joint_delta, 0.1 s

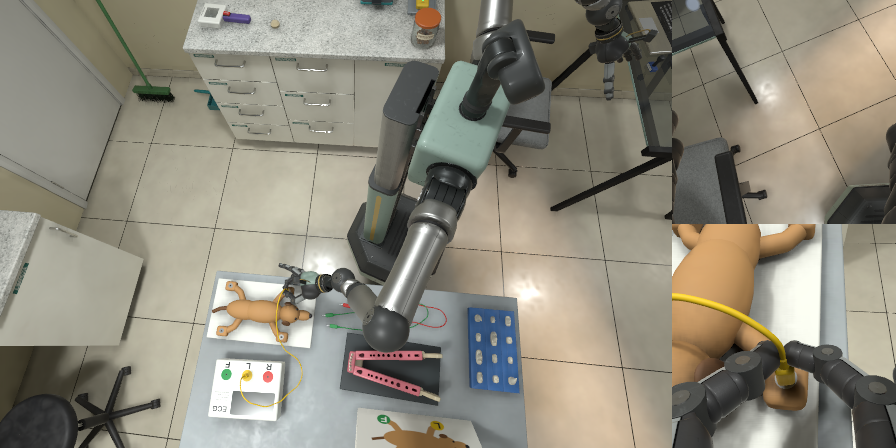R joints 0 104 -111 125 -42 -43 -5, -271 -574 77, -75 -39 -52, -47 88 1, 0, tips 0 -10 143, 23 81 144, 0 6 144, -23 79 145. L joints 46 128 -19 142 -51 12 -140, 419 406 390, 68 0 -73, -12 -99 -11, 126, tips 0 76 145, 23 -74 147, 0 -74 147, -23 -74 147. Torso joints 739. Base. Camera 8 -641 1263, -18 28 -94, 90 43 -4

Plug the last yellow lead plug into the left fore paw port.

R509508492506503499493500t500518490i500498501m500471483r500499500 L499500501498500501499500 B500500500
